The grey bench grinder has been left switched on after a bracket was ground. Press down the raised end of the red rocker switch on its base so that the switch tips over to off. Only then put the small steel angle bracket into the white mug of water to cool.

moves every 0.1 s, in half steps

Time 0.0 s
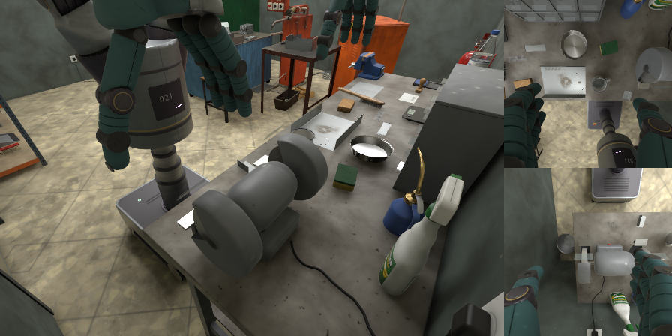C539 R471547345500600500564500577202t500381732i537616735m500616735r463616735e388414405 L567539453500600500437500422202t500620732i537383734m500383734r463383734e491413527

R499496502 L499496502
L499496502
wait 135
R498498501 L498498501
Re510502493 Le508502491
Re512496492 Le510496491
R499498502e514490490 Le511490488
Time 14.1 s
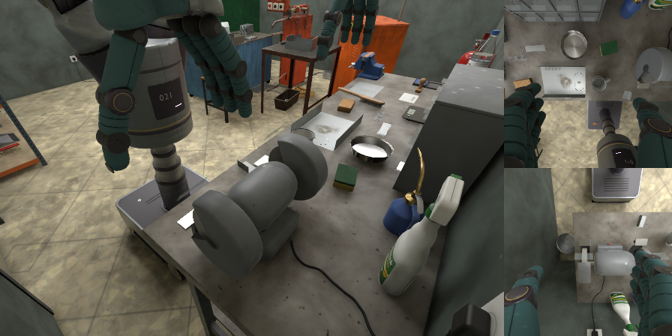C539 R471547344500600500564500577202t500381732i537616735m500616735r463616735e389413405 L567539453500600500437500422202t500620732i537383734m500383734r463383734e492412526

Re514488490 Le513488488
R497498503e515484487 L497500503e513484488
Re517482487 Le514480485
Re519478486 L499498502e514478485
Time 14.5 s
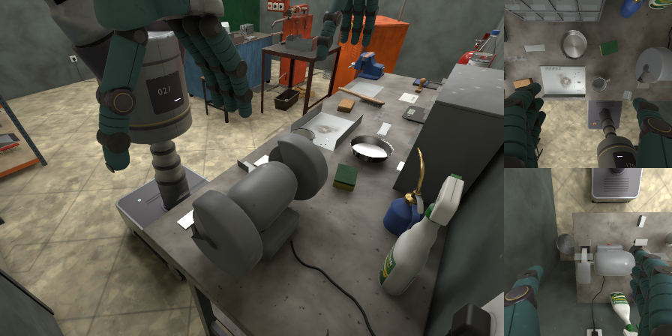C539 R471548345500600500564500577202t500381732i537616735m500616735r463616735e391408403 L567540453500600500437500422202t500620732i537383734m500383734r463383734e493407525

Re519478486 Le516476485
Re518478484 Le516476485
Re518480484 Le514478485
R499496502e517482487 L497496503e515480487
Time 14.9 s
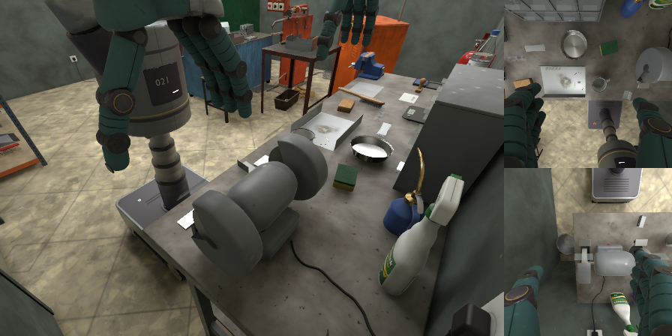C539 R471548344500600500564500577202t500381732i537616735m500616735r463616735e393402401 L567540453500600500437500422202t500620732i537383734m500383734r463383734e496401523

Re515484487 Le513482488
Re515488489 Le513486488
Re514492490 Le511492488
R499494502e510496493 Le509496489
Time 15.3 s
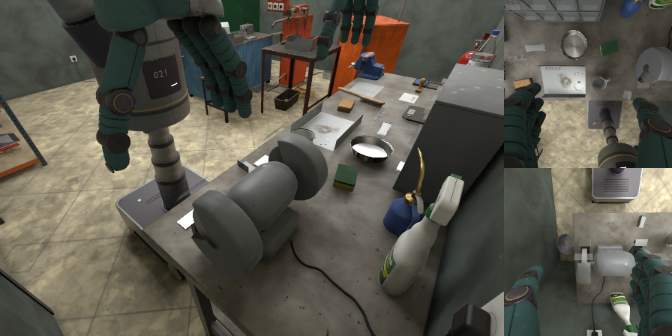C539 R471548345500600500564500577202t500381732i537616735m500616735r463616735e395398399 L567540453500600500437500422202t500620732i537383734m500383734r463383734e497396522

Re508498493 L499494502
hold
hold
hold
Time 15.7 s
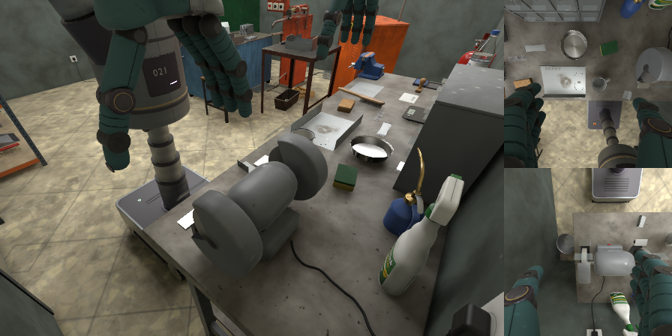C539 R471548345500600500564500577202t500381732i537616735m500616735r463616735e395397399 L567539453500600500437500422202t500620732i537383734m500383734r463383734e498395521

L498496501
hold
hold
hold
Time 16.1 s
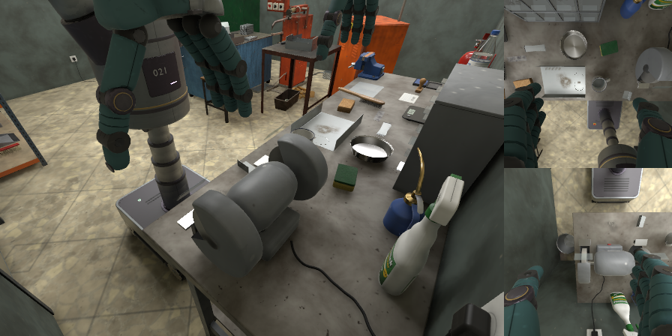C539 R471547345500600500564500577202t500381732i537616735m500616735r463616735e395397399 L567539453500600500437500422202t500620732i537383734m500383734r463383734e498395521

hold
hold
hold
hold
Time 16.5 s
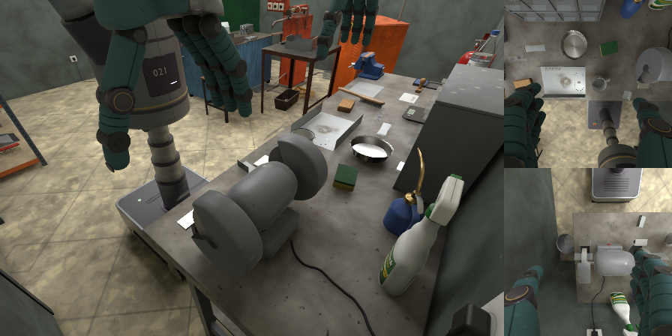C539 R471547345500600500564500577202t500381732i537616735m500616735r463616735e395397399 L567539453500600500437500422202t500620732i537383734m500383734r463383734e498395521

hold
hold
hold
hold
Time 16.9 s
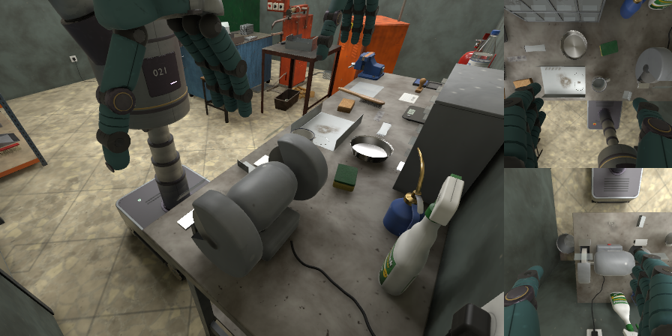C539 R471547345500600500564500577202t500381732i537616735m500616735r463616735e395397399 L567539453500600500437500422202t500620732i537383734m500383734r463383734e498395521

hold
hold
hold
hold
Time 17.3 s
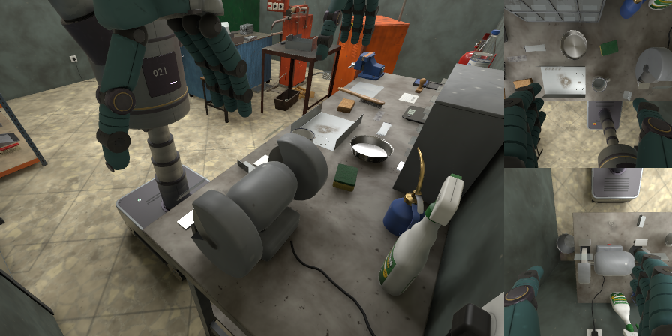C539 R471547345500600500564500577202t500381732i537616735m500616735r463616735e395397399 L567539453500600500437500422202t500620732i537383734m500383734r463383734e498395521

hold
hold
hold
hold
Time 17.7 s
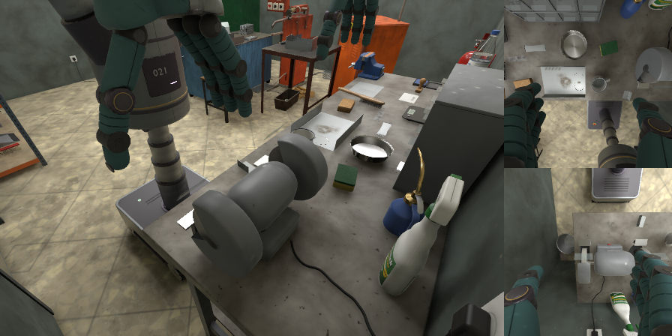C539 R471547345500600500564500577202t500381732i537616735m500616735r463616735e395397399 L567539453500600500437500422202t500620732i537383734m500383734r463383734e498395521

hold
hold
hold
hold
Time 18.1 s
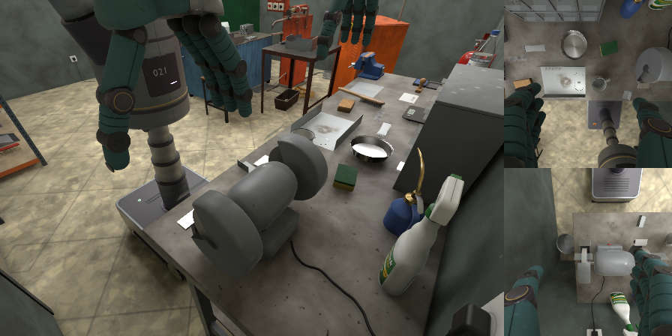C539 R471547345500600500564500577202t500381732i537616735m500616735r463616735e395397399 L567539453500600500437500422202t500620732i537383734m500383734r463383734e498395521

hold
hold
hold
hold
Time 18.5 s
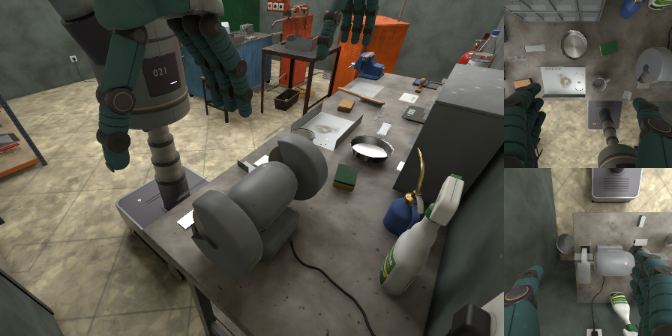C539 R471547345500600500564500577202t500381732i537616735m500616735r463616735e395397399 L567539453500600500437500422202t500620732i537383734m500383734r463383734e498395521

hold
hold
hold
hold
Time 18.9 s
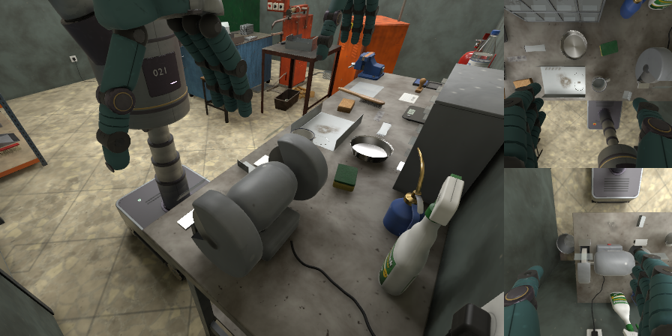C539 R471547345500600500564500577202t500381732i537616735m500616735r463616735e395397399 L567539453500600500437500422202t500620732i537383734m500383734r463383734e498395521

hold
hold
hold
hold
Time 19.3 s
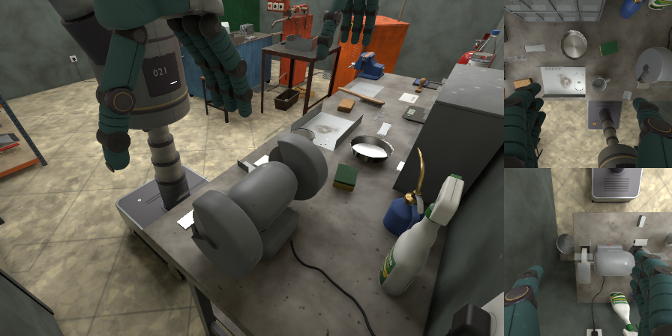C539 R471547345500600500564500577202t500381732i537616735m500616735r463616735e395397399 L567539453500600500437500422202t500620732i537383734m500383734r463383734e498395521

hold
hold
hold
Rt500519508i500490504m500490504r500490504
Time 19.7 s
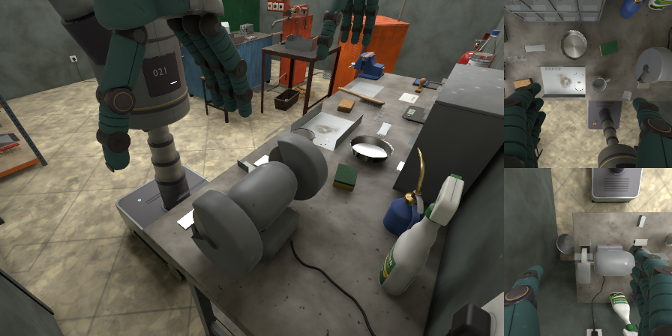C539 R471547345500600500564500577202t500381732i537616735m500616735r463616735e395397399 L567539453500600500437500422202t500620732i537383734m500383734r463383734e498395521

Rt500561517i500471511m500471511r500471511
Rt500611510i500422515m500422515r500422515
Rt500644481i500413510m500413510r500413510
Rt500627460i500433502m500433502r500433502
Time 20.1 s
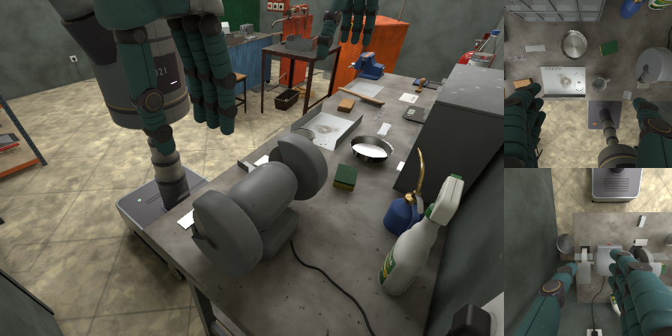C539 R471547344500600500564500577038t500482747i537549751m500549751r463549751e395397399 L567539453500600500437500422202t500620732i537383734m500383734r463383734e498395521

Ri500470498m500470498r500470498
Rt500535479i500490499m500493499r500490499
Rt500517489i500495497m500476496r500495497
Rt500504494i500490482m500462480r500490482
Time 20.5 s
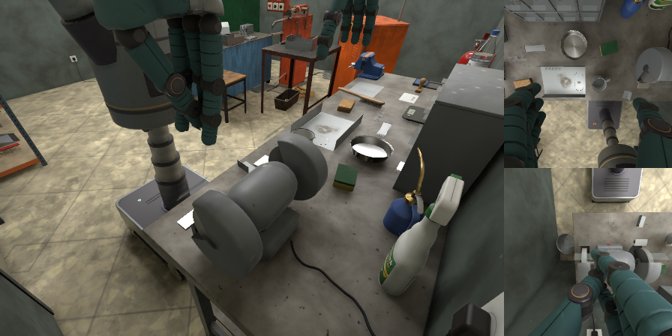C539 R471547345500600500564500577000t500530731i537517749m500549752r463517749e395397399 L567539453500600500437500422202t500620732i537383734m500383734r463383734e498395521

Rt500484499i500490453m500462452r500490453
Rt500472499i500505439m500474434r500505439
Rt500469503i500513452m500471437r500513452
Rt500470510m500474448
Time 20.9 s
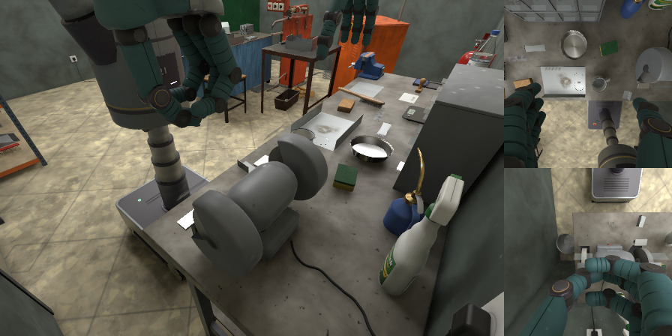C539 R471547345500600500564500577000t500511726i537510685m500528698r463510685e395397399 L567539453500600500437500422202t500620732i537383734m500383734r463383734e498395521

Rt500486504i500507494m500494477r500507494
Rt500497498i500504494m500501494r500504494
Rt500497500m500499497
Rt500498502i500501496r500501496
